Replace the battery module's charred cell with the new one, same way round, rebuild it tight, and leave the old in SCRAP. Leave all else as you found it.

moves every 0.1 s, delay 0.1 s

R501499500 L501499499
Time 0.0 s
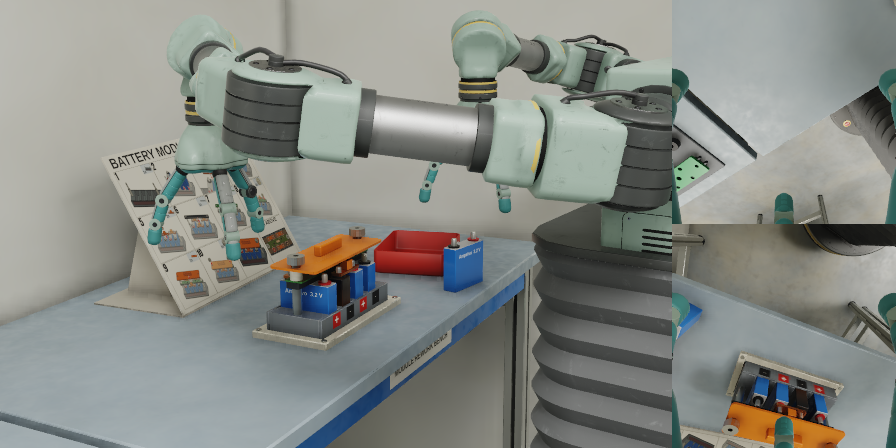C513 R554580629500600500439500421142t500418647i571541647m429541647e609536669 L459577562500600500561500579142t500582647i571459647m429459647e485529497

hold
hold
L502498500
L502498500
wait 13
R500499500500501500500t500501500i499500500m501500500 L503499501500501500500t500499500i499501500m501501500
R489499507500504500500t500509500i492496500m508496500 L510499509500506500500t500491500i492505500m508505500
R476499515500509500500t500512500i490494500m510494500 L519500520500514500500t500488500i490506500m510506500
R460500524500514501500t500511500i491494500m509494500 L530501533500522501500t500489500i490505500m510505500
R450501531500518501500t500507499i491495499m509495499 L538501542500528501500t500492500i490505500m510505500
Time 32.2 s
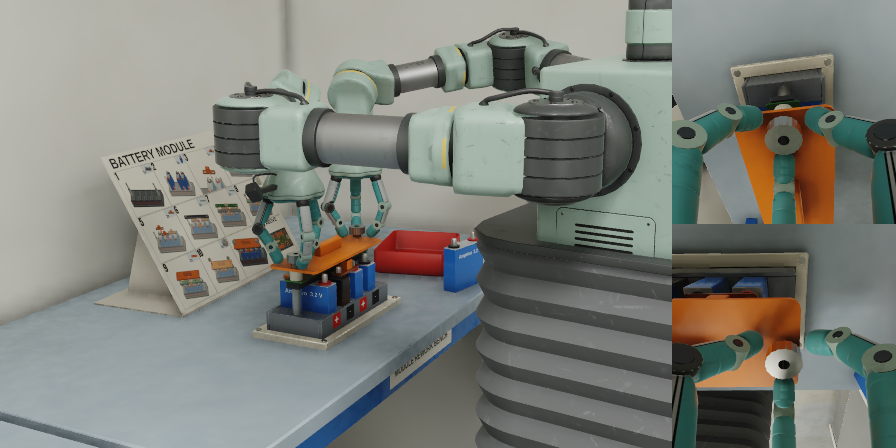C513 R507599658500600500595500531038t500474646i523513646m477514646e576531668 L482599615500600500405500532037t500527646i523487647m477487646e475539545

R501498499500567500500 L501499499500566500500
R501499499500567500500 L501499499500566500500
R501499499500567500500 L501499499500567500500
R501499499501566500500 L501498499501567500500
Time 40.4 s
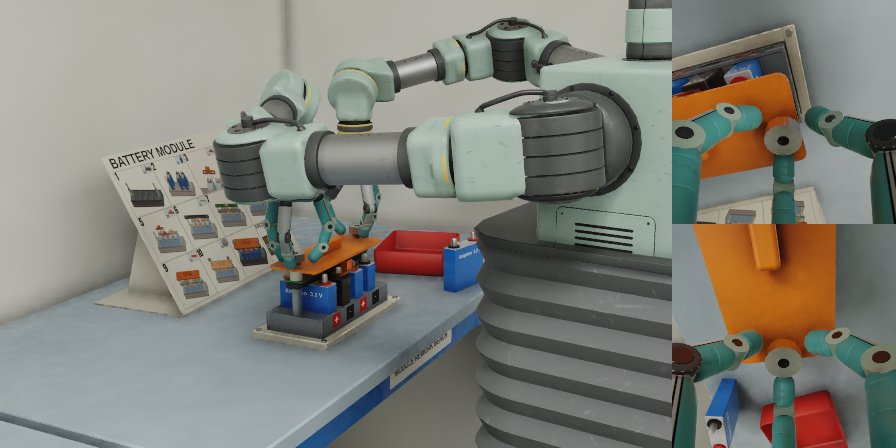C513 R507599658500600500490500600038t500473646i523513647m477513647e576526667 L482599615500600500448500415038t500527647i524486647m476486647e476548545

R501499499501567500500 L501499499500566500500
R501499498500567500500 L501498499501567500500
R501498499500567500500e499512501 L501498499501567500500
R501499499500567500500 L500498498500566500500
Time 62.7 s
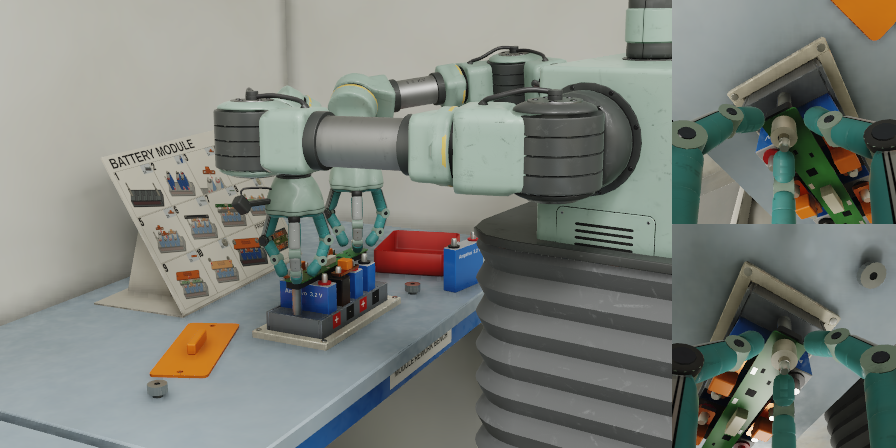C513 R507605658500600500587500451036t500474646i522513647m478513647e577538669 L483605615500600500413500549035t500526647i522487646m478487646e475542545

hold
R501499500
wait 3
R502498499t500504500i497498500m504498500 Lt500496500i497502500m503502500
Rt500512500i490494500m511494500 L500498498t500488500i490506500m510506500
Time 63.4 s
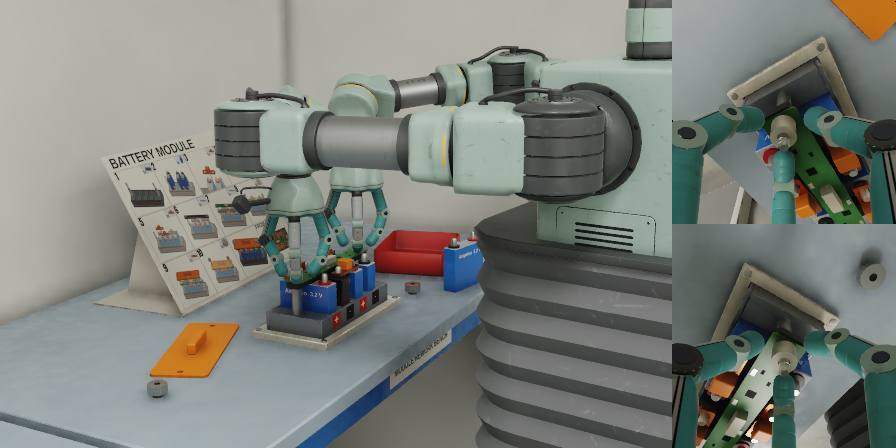C513 R507605658500600500587500451032t500477646i521512647m479512647e577538669 L483605615500600500413500549031t500524647i521488646m479488646e475542545

Ri490494500m511494500 Lt500488500
Rt500510500i490494500m510494500 Lt500489500i490506500m510506500
Rt500502499i496498498m504497498 Lt500497498i497502498m503502498
Rt500505496i494496495m507495494 Lt500495496i494504496m506503496
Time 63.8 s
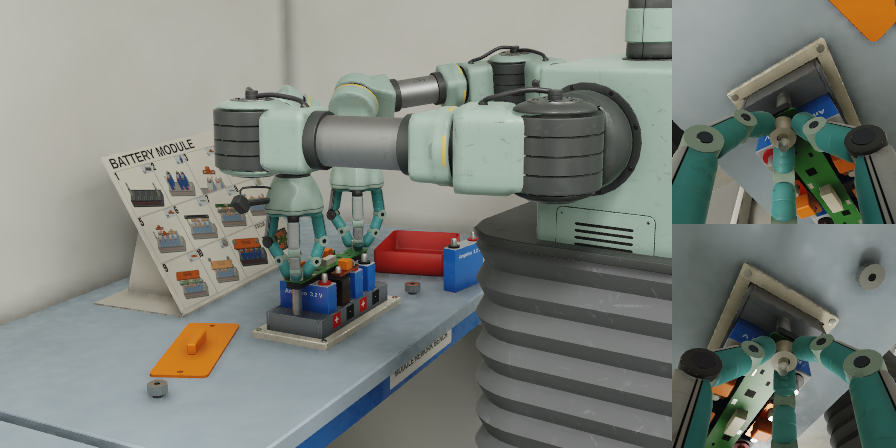C513 R507604658500600500587500451016t500484648i513508648m486508648e577538669 L482605615500600500413500549016t500515648i514492647m486492647e475542545

Rm507495494 Lt500492494i490506493m509505493
Ri495497497 Lt500492496i491505495m509505495
Rt500505498i495498498m506496497
R501497498 L501497499m508504496
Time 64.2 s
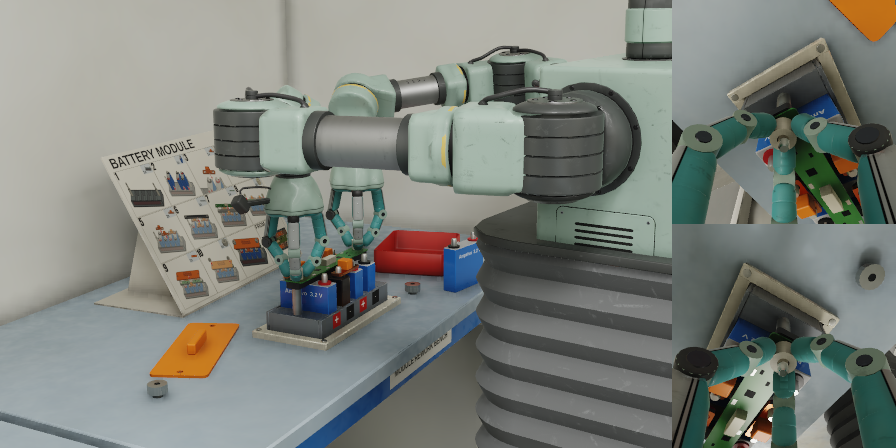C513 R507605658500600500587500451015t500484646i513507646m487508646e577538669 L482605615500600500413500549014t500515646i513492646m487493645e475542545

R501489498 L501489499
R501480499 L501480499
R501473499 L501473499
R502473500 L499472497500501500500
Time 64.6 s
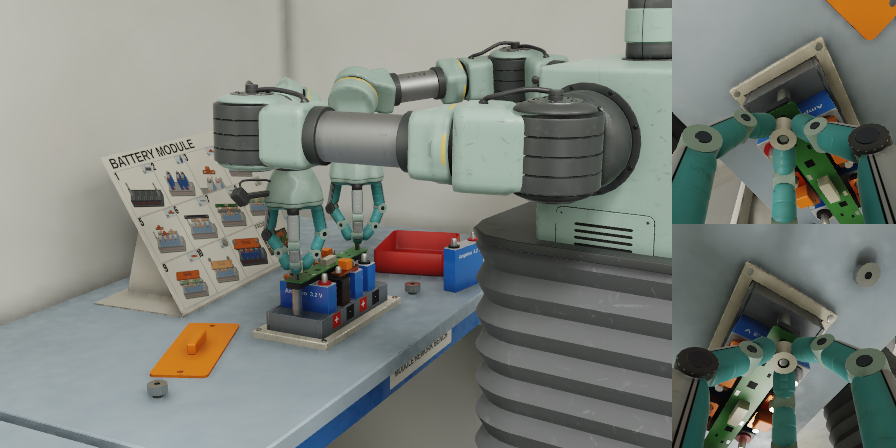C513 R507599658500600500587500451015t500484646i513507646m486508646e577535669 L482600615500600500413500549014t500515646i513492646m487493645e475539545

R506480508500498500500 L492477492500503500500
R512492518500495500500 L482486486500505500500
R518512530500490499500 L470506478500510500500
R522529536500485499500 L465525475500515500500
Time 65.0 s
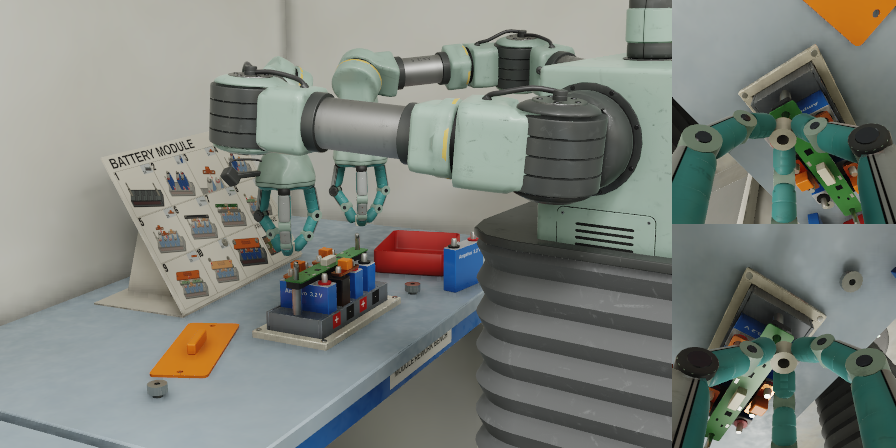C513 R510596664500600500590500456015t500484646i513507646m486508646e581532671 L477594611500600500416500554014t500515646i513492646m487493645e474535541

R522545535500482500500 L466545475500518500500
R519551531500482500500 L474555480500518500500
R514552522500484500500 L483557487500516500500
R510548514500487500500 L491552492500513500500
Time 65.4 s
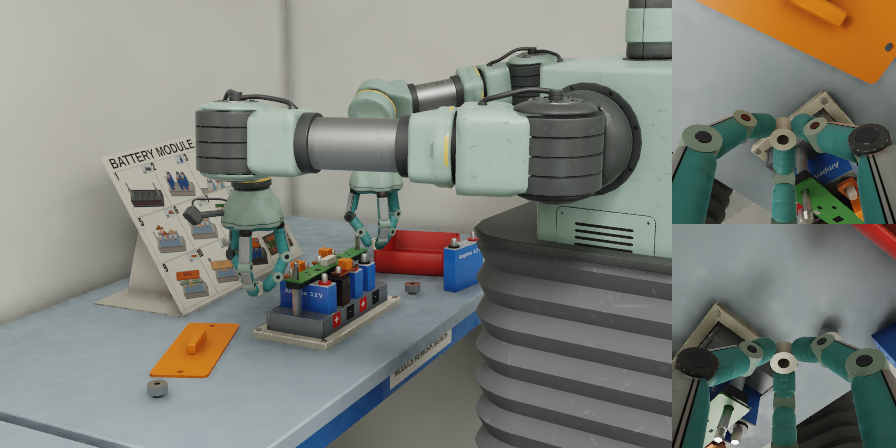C513 R517613676501600499597499476015t500484646i513507646m486508646e587542674 L466613604501600500430501571014t500515646i513492646m487493645e471545534

R506538506501492501500m505495497 L496541495500508501500
R503528502 L499530497i492506495e503524503
R501520499 L501522499
R501516498500500500500 L502517499501500500500
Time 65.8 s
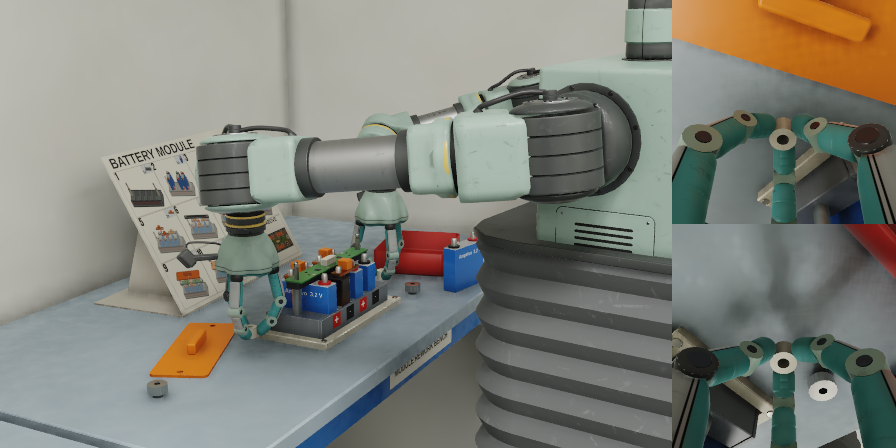C513 R518626678500600500599500483015t500484646i513508646m486508646e587549674 L465626603500600499435500576014t500515646i514492646m487493645e472553534

R500509498 L501510499
R500503499
hold
hold
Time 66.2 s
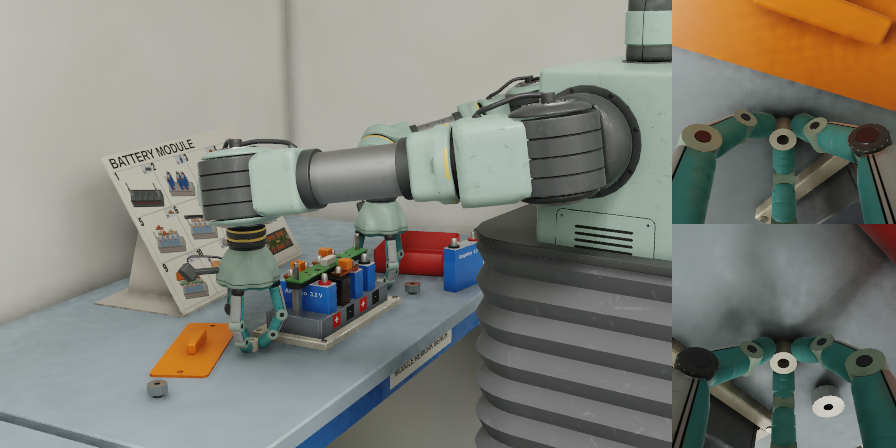C513 R518629677500600500599500483015t500484646i513508646m486508646e587551674 L465629603500600500435500576014t500515646i514493646m487492645e472555534

hold
hold
hold
L500498500
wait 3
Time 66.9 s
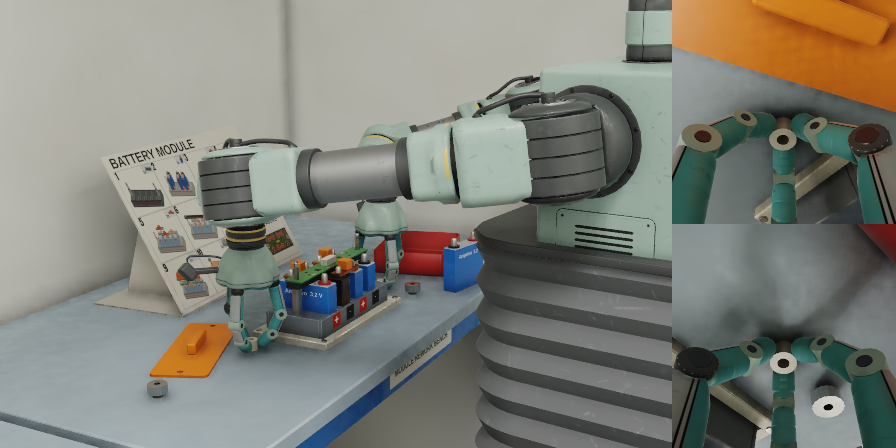C513 R518629677500600500599500483015t500484646i513508646m486508646e587551674 L465629604500600500435500576014t500515646i514493646m487492645e472555534

Rt500504498i497498498m504496498 Lt500495497i493504496m506503497
Rt500501499i499499499m501499499 Lt500498499i498501499m502501499
Rt500499500i501500500m499500500 Lt500501500i501500500m499500500
Rt500498500i502501500m498501500 Lt500502500i502499500m498499500
Rt500497500i503502500m497502500 Lt500503500i503499500m497498500
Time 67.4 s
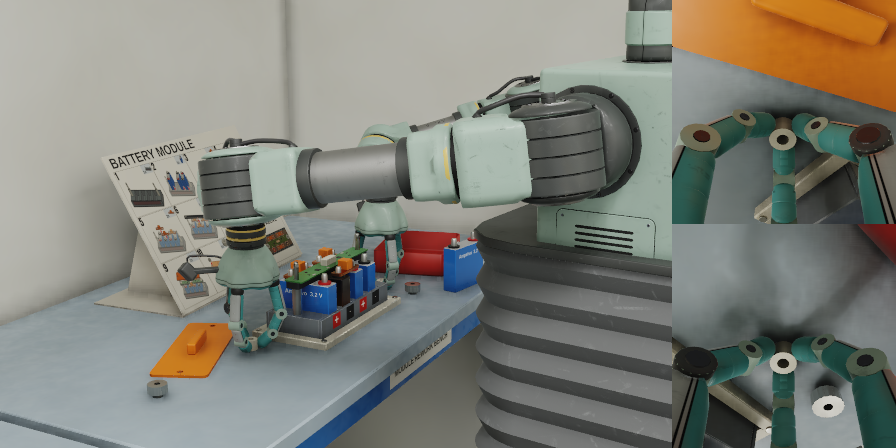C513 R518629677500600500599500483018t500483646i514508646m485508646e587551674 L465629604500600500435500576018t500517646i515492646m485492646e472555534

Rt500496500i504502500m496502500 Lt500504500i503498500m496498500
Rt500491500i508505500m492505500 Lt500508500i506496500m494496500
Ri507505501 Li505497501m495497501
Ri506504501 Li504497501
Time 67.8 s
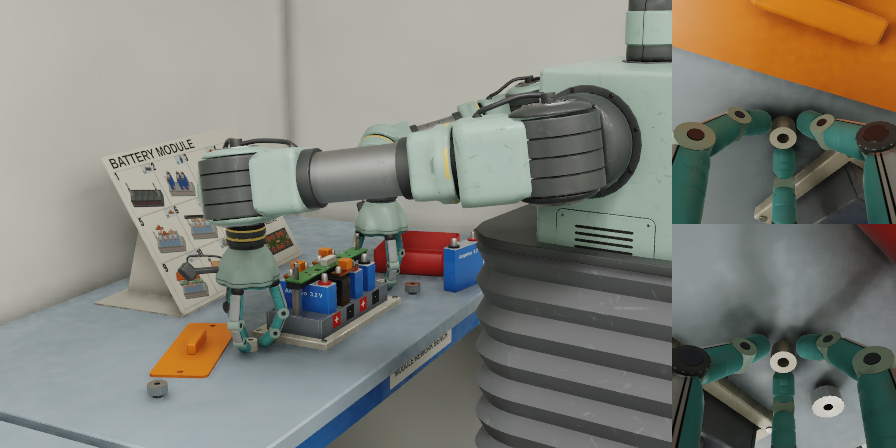C513 R518629677500600500599500483034t500474646i521512646m478512646e587551674 L465629604500600500435500576031t500524646i520489646m480488646e472555534

Lt500502501m498499501
hold
Lm499499500
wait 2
R501498499 L501497499
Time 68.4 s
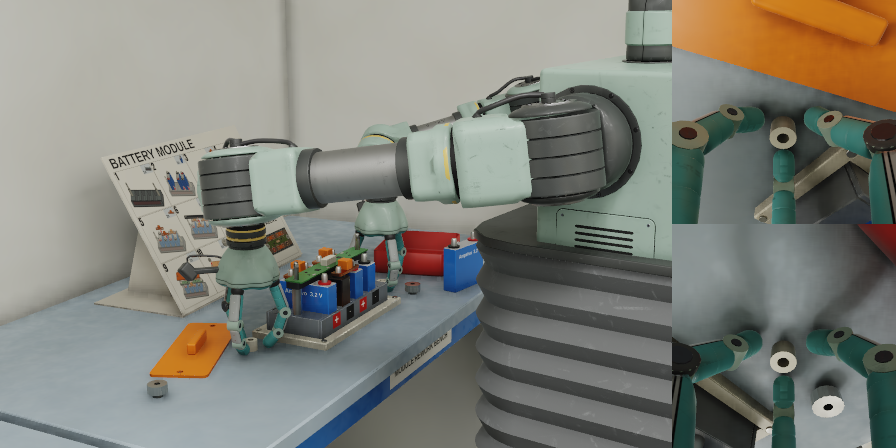C513 R518629677500600500599500483039t500473646i524514646m476514646e587551674 L465629604500600500435500576035t500526647i522487647m478487646e472555534

R501491499 L501491499
R501484499500501500500 L502484498
R501478499500507500500 L509478495
R502477499500515500500 L519475490500499500500
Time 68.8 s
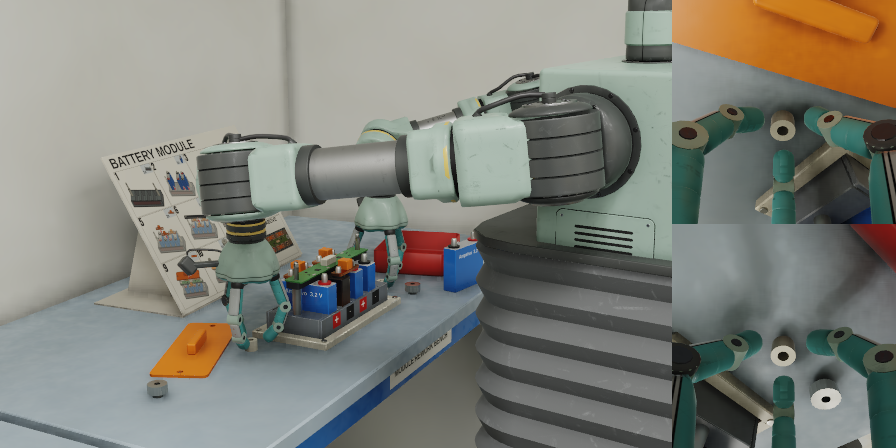C513 R518624678500600500598500479039t500473646i524514646m476514646e587548674 L466624603500600500435500576035t500526647i522487647m478487646e471553533

R502477500500526500500 L532469487501496501500
R502476501500536500500 L541463487501494501500
R503475502500542500500 L548459490501492501500
R503475503500545500500 L552459496501491501500
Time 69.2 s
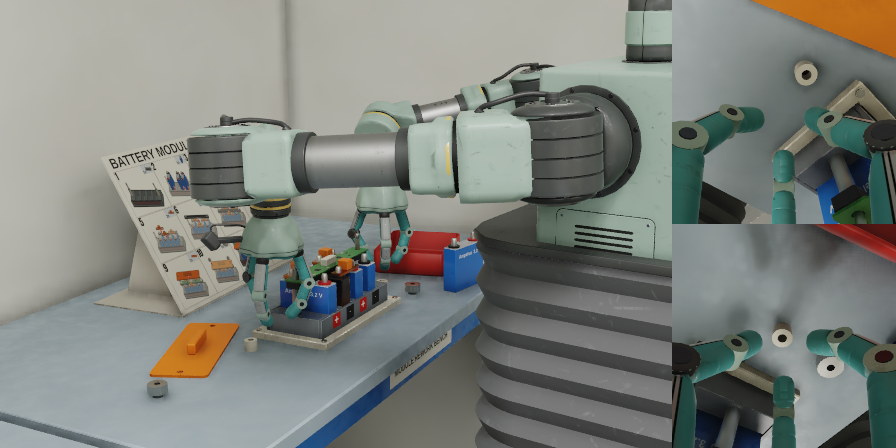C513 R519617678500600500583500444039t500473646i524514646m476514646e589545675 L479613599498600502431498572035t500526647i522487647m478487646e469546529

R504475505500545500500 L554461505501491501500
R505476506500545500500 L555465513501491501500
R505475507500545500500 L552469524501491502500
R505476507500545500500 L548474533501491502500
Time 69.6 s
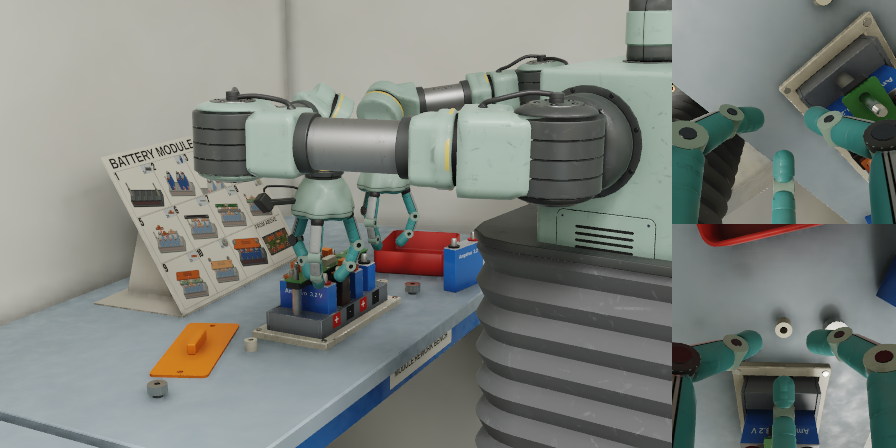C513 R520608680500600500540500409039t500473646i524514646m476514646e591542676 L497600603496600503423495564035t500526647i522487647m478487646e472540537

R505476508500545500500 L537481546502491502500
R507477508500545499500 L524489554502491501500
R507478509500544499500 L503498557502491502500
R506479508500542500500 L485505555502491502500
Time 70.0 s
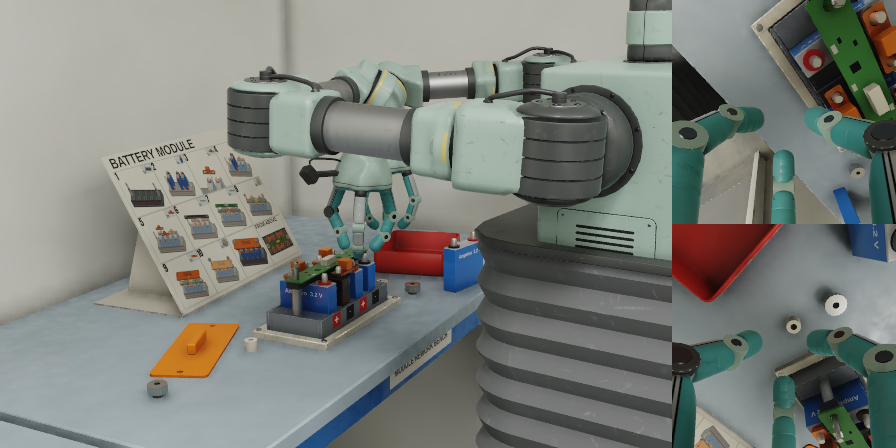C513 R522599684500600499479499402039t500473646i524514646m476514646e592539676 L507595624493600504416492553035t500526647i522487647m478487646e481537555

R505483507501535500500 L471509544
R504487505501526500500 L467511532501497501500
R503492502500514499500 L474513518
R502496500500506500500 L485515507
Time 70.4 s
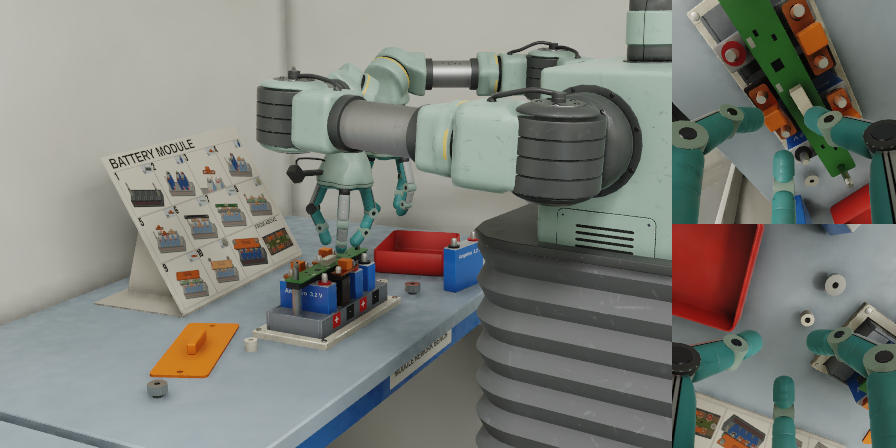C513 R523595687500600500451500413039t500473646i524514646m476514646e594537677 L497599636492600504413491549035t500526647i522487647m478487646e487539564

R501498498 L496516501
L499515498
L500510498
hold
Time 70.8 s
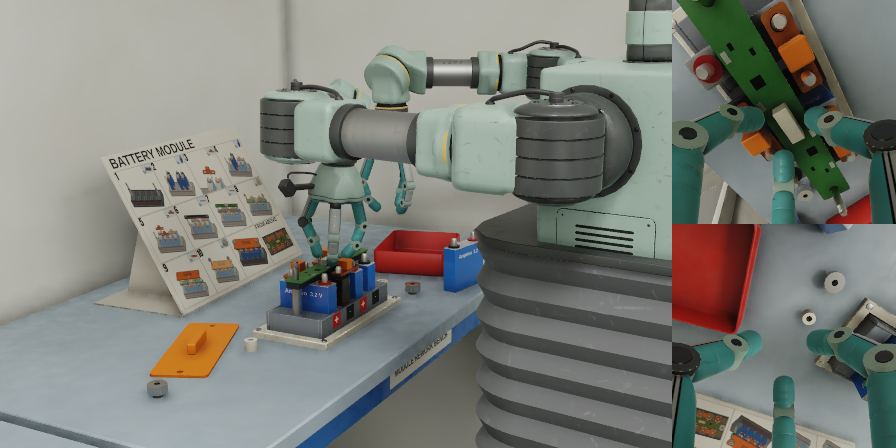C513 R524595687500600500450500413039t500473646i524514646m476514646e594537677 L496605636491600505414490550035t500526647i522487647m478487646e488542564

hold
Li501500500
hold
hold
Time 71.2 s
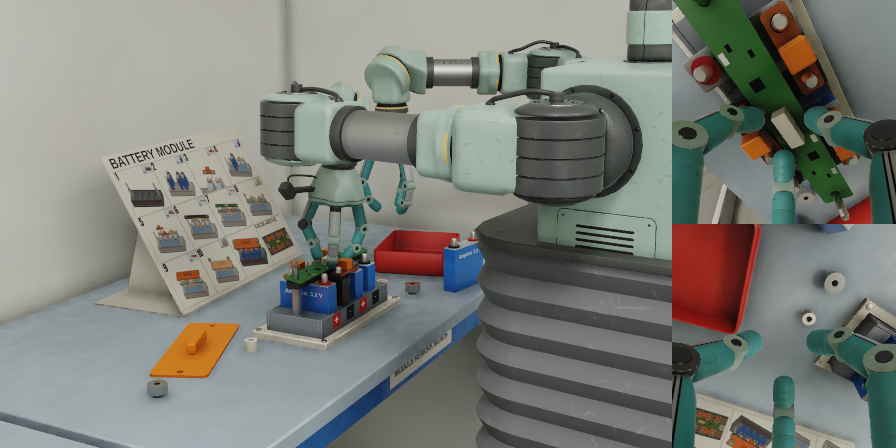C513 R524595687500600500450500413039t500473646i524514646m476514646e594537677 L496605636491599505414490550035t500526647i522487646m478487646e488542564

R500499498
Lm499500501
hold
R500498498
hold
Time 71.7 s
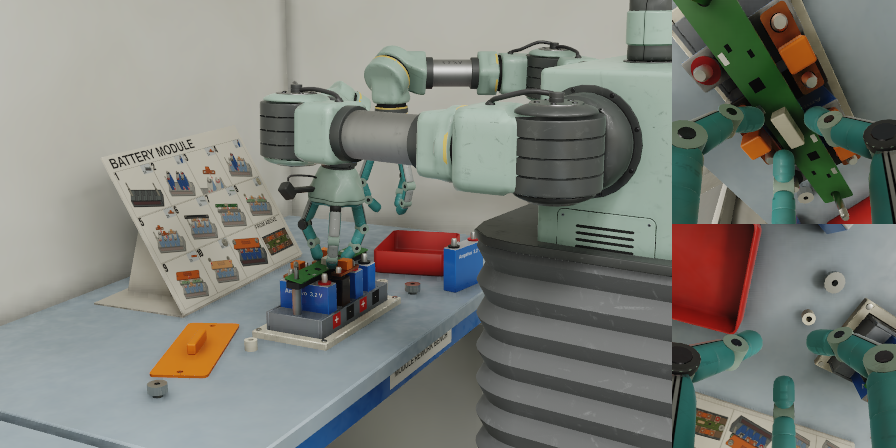C513 R523595687500600500450500413039t500473646i524514646m476514646e594537677 L496605636491599505414490550035t500526647i522487646m478487647e487543564

hold
L501500499t500491500i493504500m507504500
L501499499t500496500i499501500m502501500
Lt500494498i493504498m507504498
L500500498t500491496i488507495m512507495
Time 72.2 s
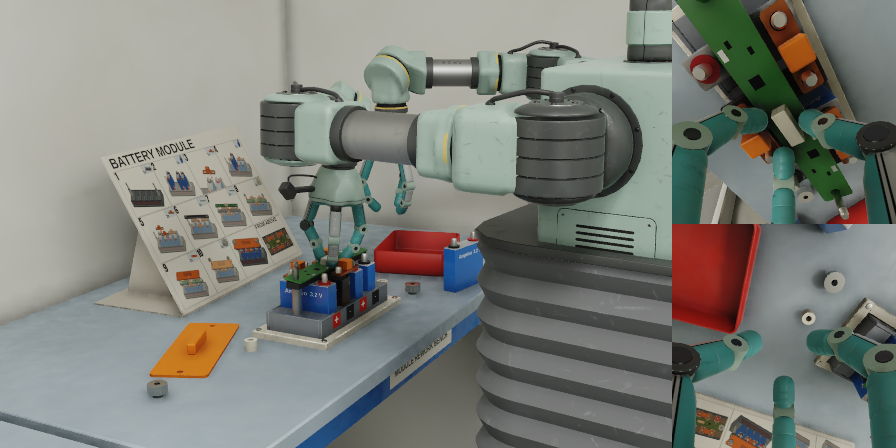C513 R523595687500600500450500413039t500473646i524514646m476514646e594537677 L496605636491599505414490550027t500521647i519489646m481489647e488543564

Lt500489495i486508493m515509493
Li490506495m511506495
Lt500491496i494505497m506505497
Li497505498m503505498
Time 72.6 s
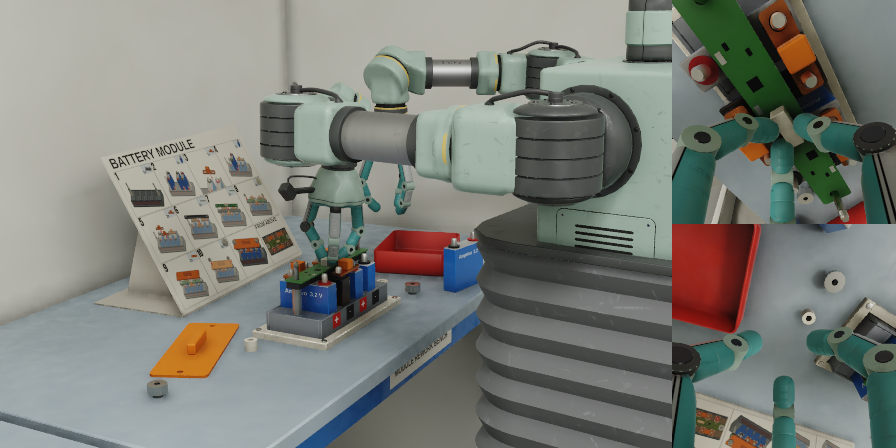C513 R523595687500600500450500413039t500473646i524514646m476514646e594537677 L496605636491599505414490550010t500517645i509493642m492493643e488543564

Lt500490496m502505498
Lm502506498
hold
Li498506498
hold
Lm501507498
L501499497
Lt500489495i499507498
hold
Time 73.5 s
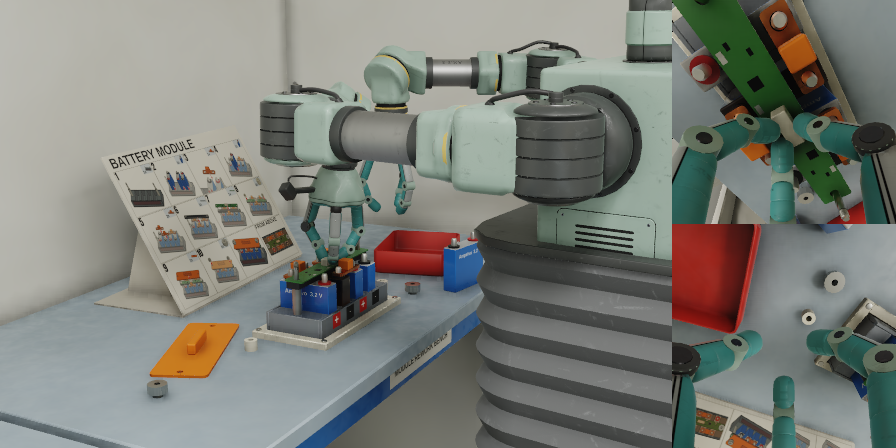C513 R523595687500600500450500413039t500473646i524514646m476514646e594537677 L496605636491599505414490550010t500517646i509494643m491494643e487543564

Lt500490496m501507498
hold
hold
L500488497t500489494i500506499m500507498
L500478498
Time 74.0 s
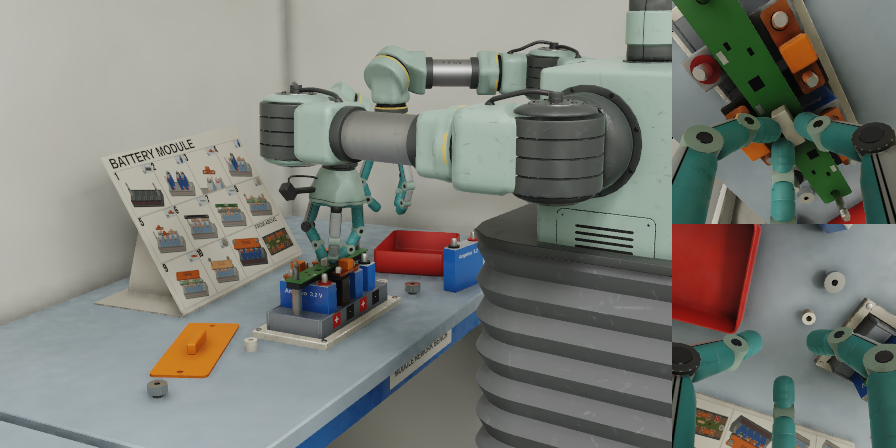C513 R523595687500600500450500413039t500473646i524514646m476514646e594537677 L496605636491599505414490550010t500517646i510494643m491494643e487542564

L500468498e502484502
L500468497e502485502
L496470489
L491473478t500489495i501507499m499507499
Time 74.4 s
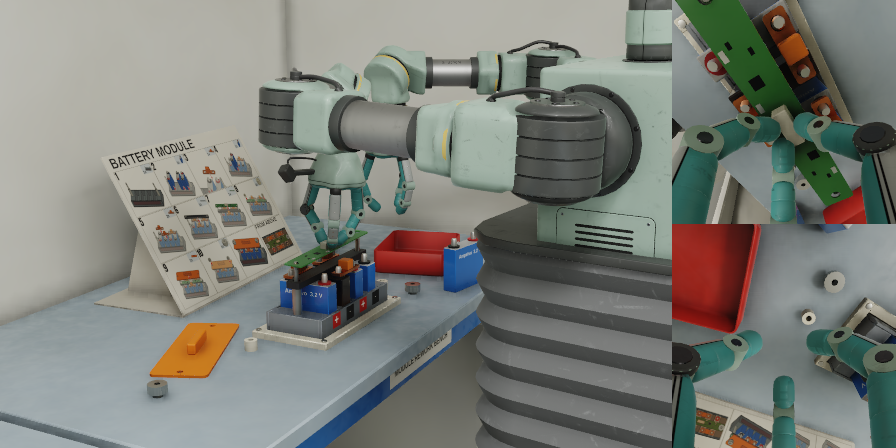C513 R523595687500600500450500413039t500473646i524514646m476514646e594537677 L496595636491599505414490549010t500517645i510494643m491494643e487536563

L484476463
L478480449
L474486440
L473492436
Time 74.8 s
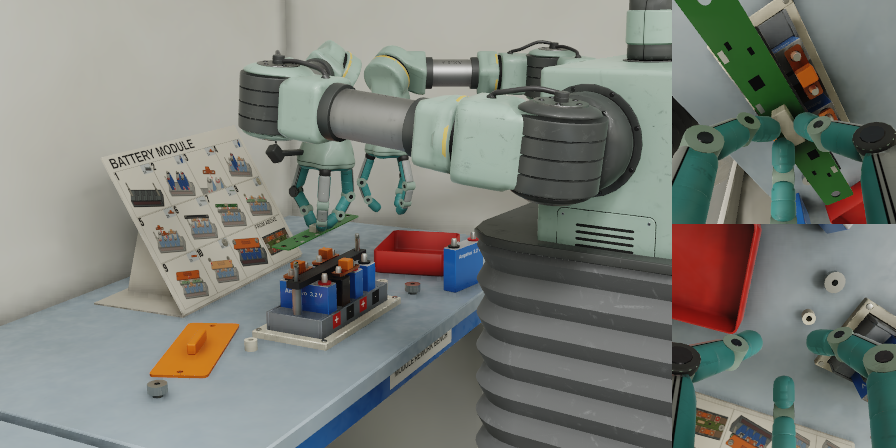C513 R523595687500600500450500413039t500473646i524514646m476514646e594537677 L490588623491599505414490549010t500517645i510494644m491494644e478531548

L473499436
L473505437t500491496i494504496m506504496
L473513439
L474521441
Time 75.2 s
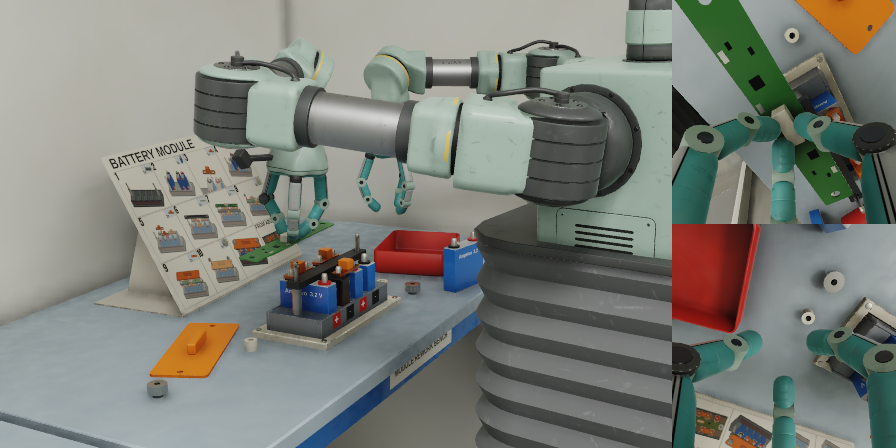C513 R523595686500600500450500413039t500473646i524514646m476514646e594537677 L480588600491599506414489549010t500517645i509494643m492494643e469532525

L476531444
L479539450
L483549458
L486555468
